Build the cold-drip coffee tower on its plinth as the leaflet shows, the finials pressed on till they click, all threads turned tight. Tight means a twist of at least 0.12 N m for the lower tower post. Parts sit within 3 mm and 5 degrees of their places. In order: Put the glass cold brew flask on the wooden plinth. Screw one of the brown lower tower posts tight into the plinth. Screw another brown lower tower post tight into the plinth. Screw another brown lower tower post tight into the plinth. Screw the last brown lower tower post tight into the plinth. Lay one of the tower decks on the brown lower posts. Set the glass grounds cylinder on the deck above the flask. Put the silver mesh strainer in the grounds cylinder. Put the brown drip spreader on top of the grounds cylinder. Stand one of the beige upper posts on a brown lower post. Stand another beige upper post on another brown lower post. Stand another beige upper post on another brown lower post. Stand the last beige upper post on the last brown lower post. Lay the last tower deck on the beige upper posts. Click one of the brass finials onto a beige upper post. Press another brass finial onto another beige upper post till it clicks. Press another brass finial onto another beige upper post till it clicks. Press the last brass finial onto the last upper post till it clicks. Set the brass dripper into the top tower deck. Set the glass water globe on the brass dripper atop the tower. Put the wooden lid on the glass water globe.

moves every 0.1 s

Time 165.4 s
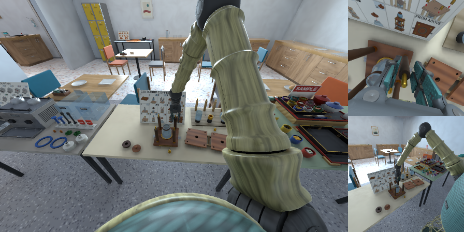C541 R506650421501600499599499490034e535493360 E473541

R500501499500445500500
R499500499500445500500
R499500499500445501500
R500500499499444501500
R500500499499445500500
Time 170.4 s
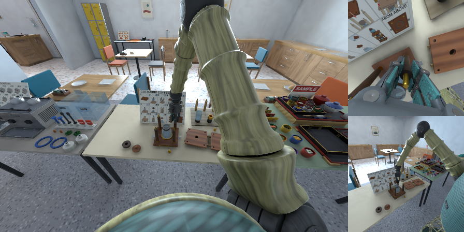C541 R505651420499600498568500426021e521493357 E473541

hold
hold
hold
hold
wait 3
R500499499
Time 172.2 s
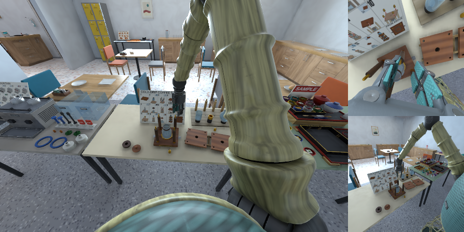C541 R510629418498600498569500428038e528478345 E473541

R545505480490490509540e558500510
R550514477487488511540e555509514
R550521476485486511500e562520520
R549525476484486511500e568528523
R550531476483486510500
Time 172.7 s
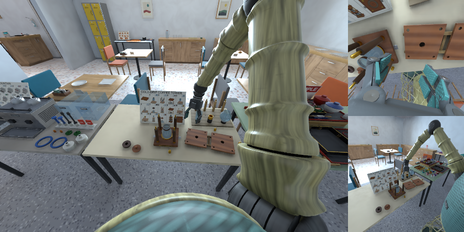C541 R537638404480593469585501447080e562485353 E473541

R548535477482485509500
R542540479482485508500
R537544481482486507500
R528545486483487506500
R519543490485489505500
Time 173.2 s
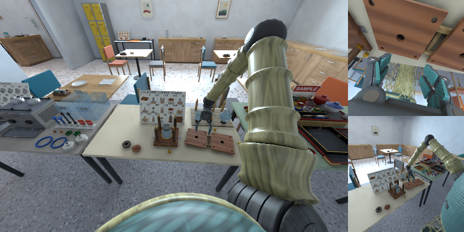C541 R557661395480575437596501471080e580512368 E473541

R510534494491493502500
R504523497497497500500
R500510498
R499503498500500500500
hold
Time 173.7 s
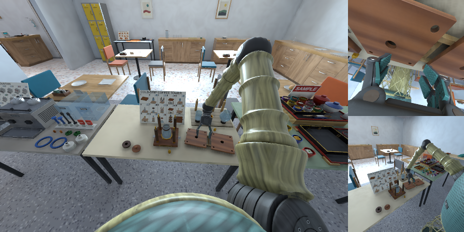C541 R559669394482571431597501475080e579524375 E473541

hold
R499507502
R499514504501501499500
R499516503
R499513502
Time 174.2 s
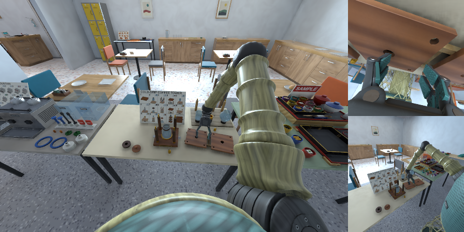C541 R558675395482571432597500474080e578528376 E473541

R500507500
hold
hold
R499500499500500500460
R499500499500500500460
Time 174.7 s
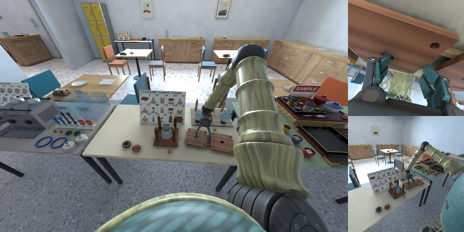C541 R558676395482571432597500474074e578530377 E473541

R500499500500500500460
R500499500500500500460
R500498500500500500490
R499493499500500500490
R499486499500500500490
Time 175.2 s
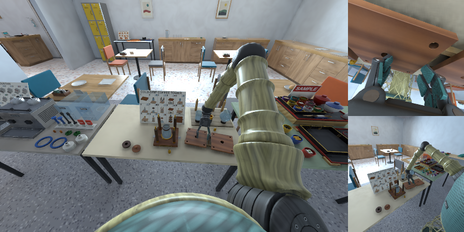C541 R558675395482571432597500474069e578529377 E473541

R499477500
R499472500e507480490
R499475500
R500483499
R500492500
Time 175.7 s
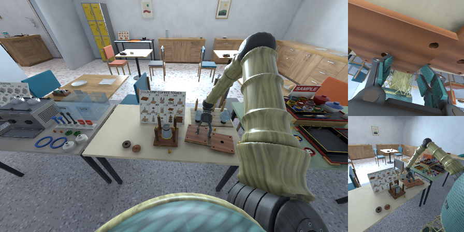C541 R558664395482571432597500474069e580520373 E473541

hold
hold
hold
R499489499
R498478500
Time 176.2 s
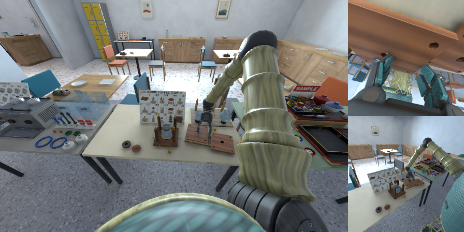C541 R558661395482571432597500474069e580519372 E473541

R496463502500499501500
R492452504500497501500
R485445509500496500500
R478445514500496500500
R470450520499495500500
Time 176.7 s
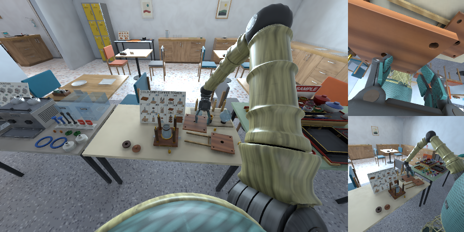C541 R551635400486571432598500480069e576503364 E473541

R463458525499495500500
R457469529499496500500e472499504
R453478531500496500500e470507509
R451487532500495501500
R450495532500496501500
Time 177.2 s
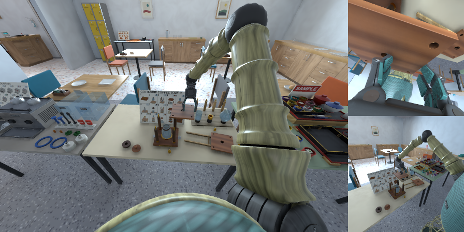C541 R527622417492571430599500489069e559503367 E473541

R455506528500497501500
R465515522500497501500
R480518513
R491517506501500500500
R498510501
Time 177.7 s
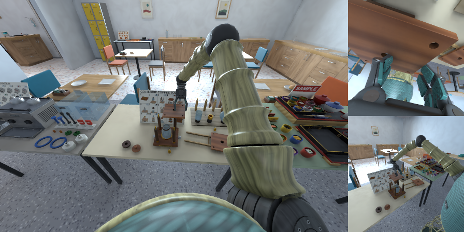C541 R515629425495571429600500492069e546515374 E473541

hold
hold
R495500492
R489500483
R482499472
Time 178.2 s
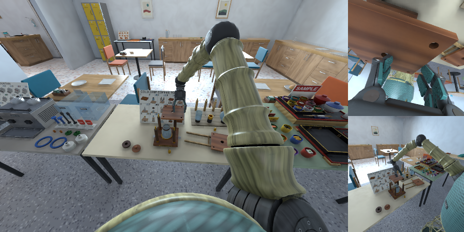C541 R512630420495571430600500492069e545513373 E473541

R476499465
R475500462501499501500
R476500465
R482500473
R488499482
